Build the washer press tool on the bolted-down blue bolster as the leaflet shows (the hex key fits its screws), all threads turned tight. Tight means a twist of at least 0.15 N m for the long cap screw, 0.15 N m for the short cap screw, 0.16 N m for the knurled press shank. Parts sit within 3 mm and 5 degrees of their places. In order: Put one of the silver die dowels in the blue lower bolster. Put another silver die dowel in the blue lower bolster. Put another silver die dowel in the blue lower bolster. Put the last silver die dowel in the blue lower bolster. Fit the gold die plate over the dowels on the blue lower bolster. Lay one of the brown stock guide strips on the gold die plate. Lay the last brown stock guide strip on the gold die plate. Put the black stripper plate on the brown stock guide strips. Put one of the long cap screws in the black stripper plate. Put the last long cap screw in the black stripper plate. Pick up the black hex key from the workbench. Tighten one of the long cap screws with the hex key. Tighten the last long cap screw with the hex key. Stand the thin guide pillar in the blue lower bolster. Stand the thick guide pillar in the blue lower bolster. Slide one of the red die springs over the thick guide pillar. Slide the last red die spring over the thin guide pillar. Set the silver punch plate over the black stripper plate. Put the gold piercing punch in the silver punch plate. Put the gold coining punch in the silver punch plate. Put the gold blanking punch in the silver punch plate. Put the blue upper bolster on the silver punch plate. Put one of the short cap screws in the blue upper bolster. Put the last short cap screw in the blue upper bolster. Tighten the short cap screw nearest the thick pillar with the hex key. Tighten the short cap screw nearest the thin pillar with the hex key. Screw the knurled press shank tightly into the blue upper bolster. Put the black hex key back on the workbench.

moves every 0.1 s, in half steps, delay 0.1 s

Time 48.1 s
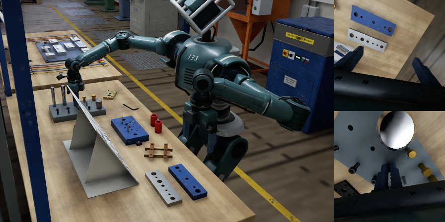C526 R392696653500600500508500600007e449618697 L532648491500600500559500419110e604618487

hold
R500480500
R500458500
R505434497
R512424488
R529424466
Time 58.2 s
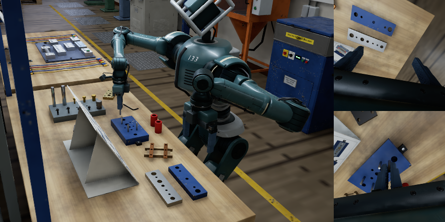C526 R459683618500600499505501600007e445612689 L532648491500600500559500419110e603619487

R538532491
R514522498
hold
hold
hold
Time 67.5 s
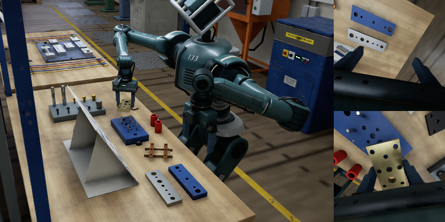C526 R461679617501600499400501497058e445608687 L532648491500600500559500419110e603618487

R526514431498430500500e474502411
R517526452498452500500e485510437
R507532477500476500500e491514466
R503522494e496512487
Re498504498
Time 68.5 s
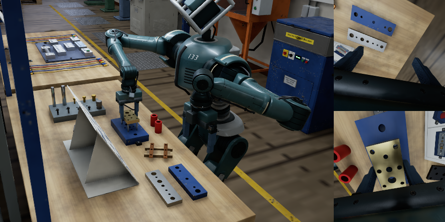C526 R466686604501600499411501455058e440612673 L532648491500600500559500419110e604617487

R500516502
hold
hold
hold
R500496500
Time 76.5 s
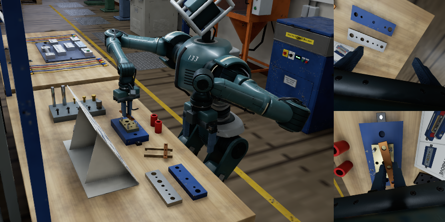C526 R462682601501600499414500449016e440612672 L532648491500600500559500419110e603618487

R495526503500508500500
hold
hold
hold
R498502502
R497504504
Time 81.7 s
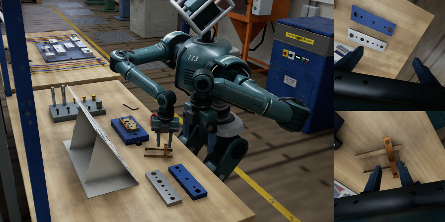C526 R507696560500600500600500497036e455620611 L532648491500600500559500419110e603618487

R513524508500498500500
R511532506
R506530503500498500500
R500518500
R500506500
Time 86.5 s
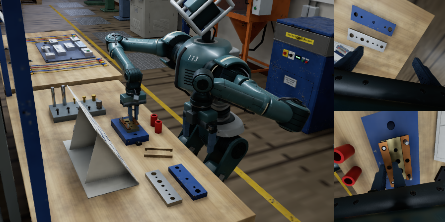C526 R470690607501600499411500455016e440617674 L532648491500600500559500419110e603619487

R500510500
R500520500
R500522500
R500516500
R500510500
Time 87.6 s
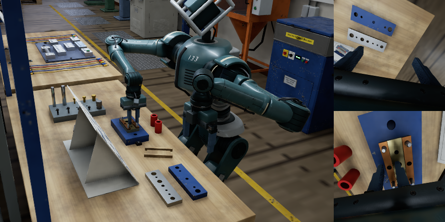C526 R470694607501600499411500455029e440619674 L532648491500600500559500419110e603619487

R500500500
R500484500
R498462502500498500540
R480446511500486500500
R458442526500472500500
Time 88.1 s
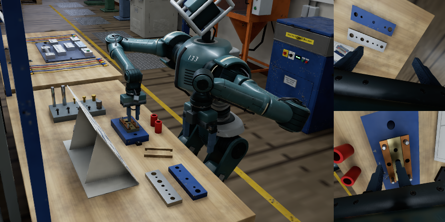C526 R469687608501600499413500451037e441616677 L532648491500600500559500419110e603619487

R431458543500456500500
R410478552500440500500e529480577
R394492547500430500500e527490565 Le500498500
R388498534502426500500
R385500512502426500500
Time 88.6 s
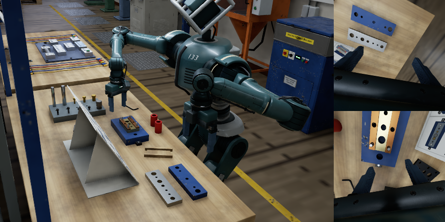C526 R445681619501600499450499414069e447612693 L532648491500600500559500419110e603618487

R385498487502426500500
R389510468500430500500
R399524457500434502500
R421550460500448502500
R446572470500464502500e480528445
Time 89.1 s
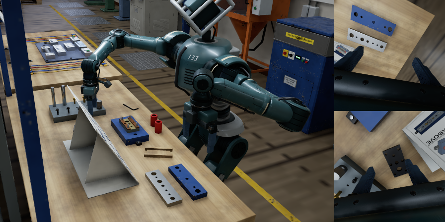C526 R418686612501600500506500400069e442615681 L532648491500600500559500419110e603618487

R472572484500482502500e491524466
R489554494
R498530498500498502500
hold
hold
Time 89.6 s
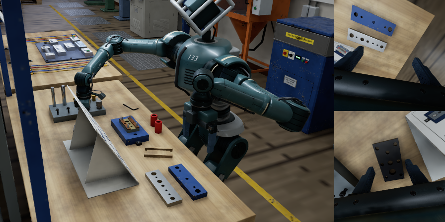C526 R414698610500600500514500401069e441619676 L532648491500600500559500419110e603618487

hold
R498516498
R496532497
R496538497
R498532498
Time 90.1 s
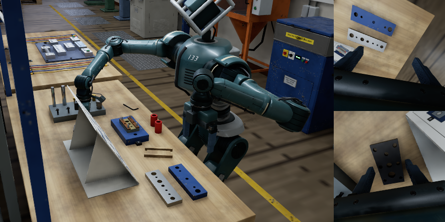C526 R413703609500600500515500401069e441622675 L532648491500600500559500419110e603618487

R500520500
hold
hold
R500500500500502500460
R500500500500502500460
R500500500500500500460
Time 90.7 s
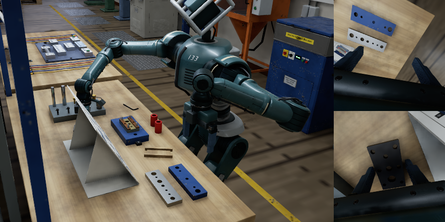C526 R413706609500600500514500401064e440623674 L532648491500600500559500419110e603618487

R500500498500498500460
R500500498500500500490
R500500498500500500490
R500500500500500500490
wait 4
R500478500
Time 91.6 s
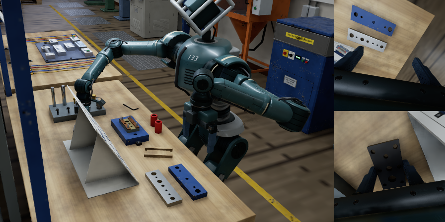C526 R413706609500600500514500401058e440623674 L532648491500600500559500419110e603618487

R502454500
R508420503500506500500
R521400509500514500500
R544398518500528500500
R569412528500542500500
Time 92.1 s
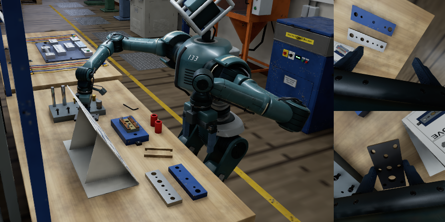C526 R418687611500600500503500400058e442615681 L532648491500600500559500419110e603618487

R590440537500556500500e524470560
R604464537500568500500e526482560
R613484516500574498500e516486533
R617490490500578498500
R613492462500578500500
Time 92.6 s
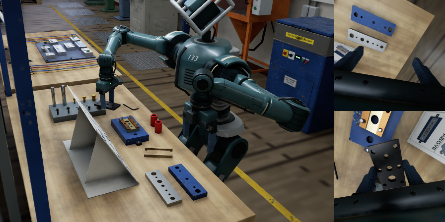C526 R445677617500600500446500416058e446610691 L532648491500600500559500419110e603619487

R605496444500574500500
R589514440500564500500
R570532449500550500500
R545544468498532498500
R518540486498514498500
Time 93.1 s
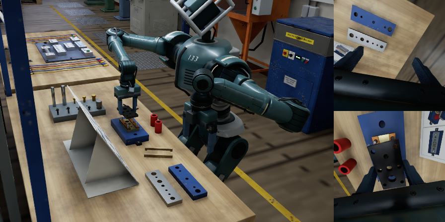C526 R466683604501600500412500453058e440612674 L532648490500600500559500419110e603619487

R502524498
R500508500
hold
hold
R498498502500500502500
R498502502
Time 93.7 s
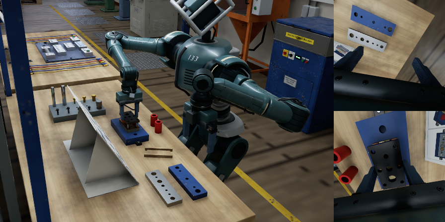C526 R466686604501600499411501454058e440614673 L532648491500600500559500419110e603619487

R498504502
R500506500
R500508500
R500512500
hold
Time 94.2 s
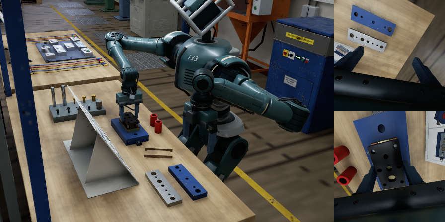C526 R466688604500600499411500455058e440615673 L532648491500600500559500419110e603619487

hold
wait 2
R500498500
R500502500
R500506500
R500510500
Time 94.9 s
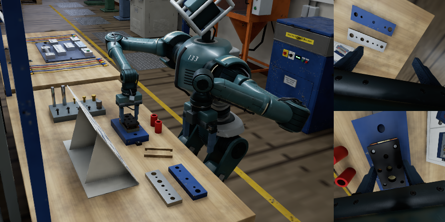C526 R466690604500600499411500455058e440616673 L532648491500600500559500419110e603619487

R500512500
R500508500
R500502500e501498496
Re498496498
hold
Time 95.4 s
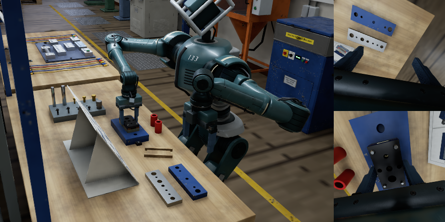C526 R466692604501600499411500454058e440616673 L532648491500600500559500419110e603618487

hold
hold
R500504500500502500513
hold
R500502500
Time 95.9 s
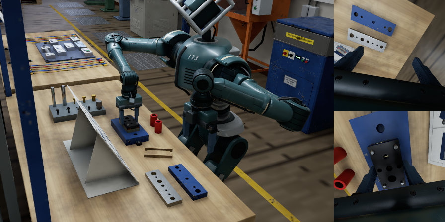C526 R466692604501600499411500455067e440617673 L532648491500600500559500419110e603618487

hold
R500488500
R500468500
R489450508500500500460
R471442520500500500460
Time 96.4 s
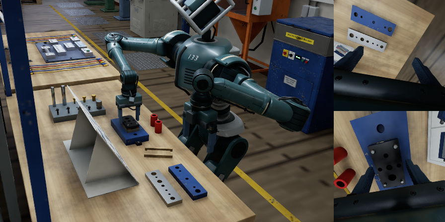C526 R466688604501600499411500455071e440614674 L532648491500600500559500419110e603618487

R444450538500500500460
R419470555
R402490563e530494575
R394498560
R391500555
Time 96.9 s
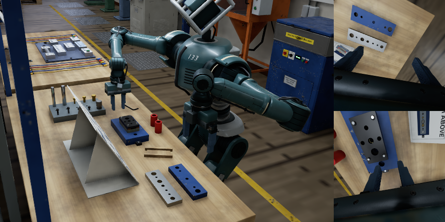C526 R446680616500600499411500455028e447611693 L532648491500600500559500419110e604618487

R388502549
R383502542
R382502534
R381502525
R380504519500502500500
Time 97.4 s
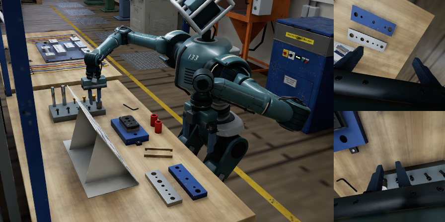C526 R416680628500600499410500455028e448612694 L532648491500600500559500419110e604618487

R377502513e474498444
R376502506
R381502499
R394506495
R416514494
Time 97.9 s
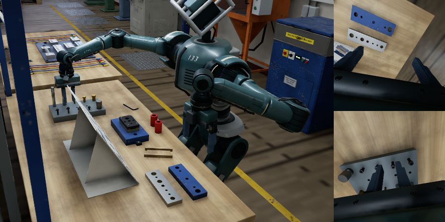C526 R384681631501600499410500456028e441614676 L532648491500600500559500419110e603619487

R448524495
R476526497
R492516497
hold
hold
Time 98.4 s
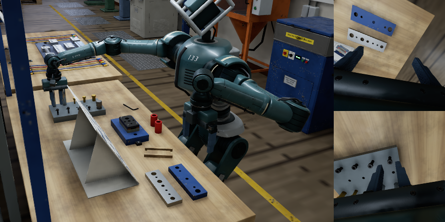C526 R374685630500600500410500456028e439618667 L532648491500600500559500419110e603619487

hold
R498516498
R498530498
R498536498
R498530500
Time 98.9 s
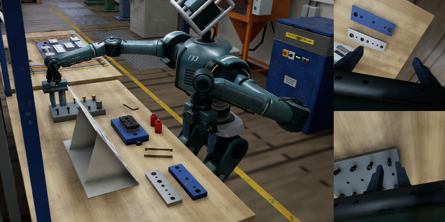C526 R374689630500600500410500456028e439621666 L532648491500600500559500419110e603619487

R500520500
hold
hold
R500500500502500500472
hold
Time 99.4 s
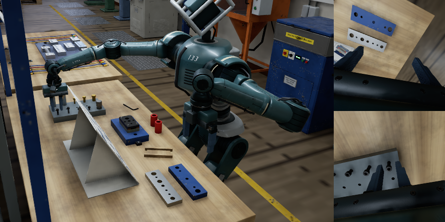C526 R374693630500600500410500456028e439622665 L532648491500600500559500419110e603619487

hold
hold
hold
hold
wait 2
R502480500
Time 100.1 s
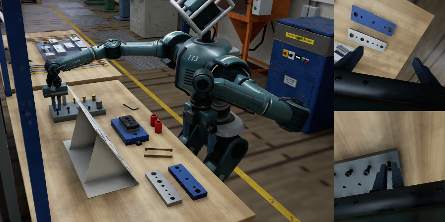C526 R374693630500600501410500456012e439622665 L532648491500600500559500419110e603619487

R504458501
R513434496
R530424490
R561428481
R589444472
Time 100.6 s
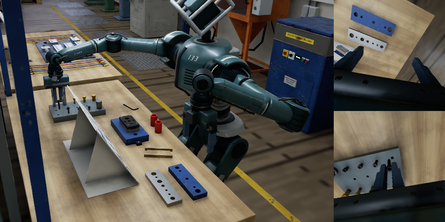C526 R381677627499600500410500456012e440613674 L532648491500600500559500419110e603619487

R608466467
R615482462
R617494460e513484534
R617498462498498498500
R617504462
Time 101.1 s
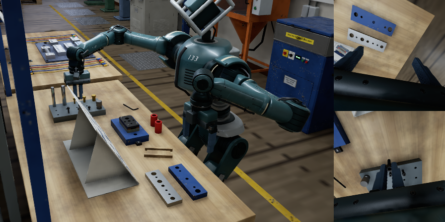C526 R410672618499600500410499456012e444608685 L532648491500600500559500419110e603618487

R617506462
R617506460
R617506460
R617506460e490492468
R615506460e488490458
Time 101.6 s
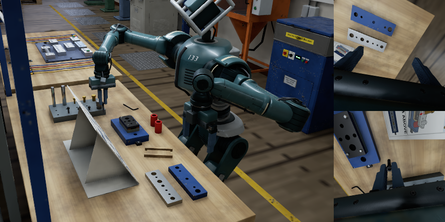C526 R441673608500600499410500455012e443607683 L532648491500600500559500419110e603618487

R606508463e487494452
R594514467e487500450
R562522479500498498500e491502462
R534528489e493512477
R511518495e497508490
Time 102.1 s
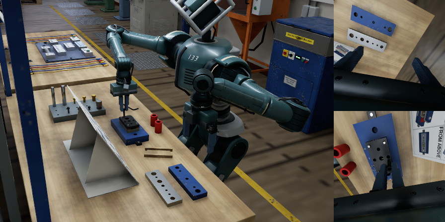C526 R461677601501600500411501455012e441607673 L532648491500600500559500419110e603619487

hold
hold
R500500500
hold
R498504502498500502500
R496506501497500504500
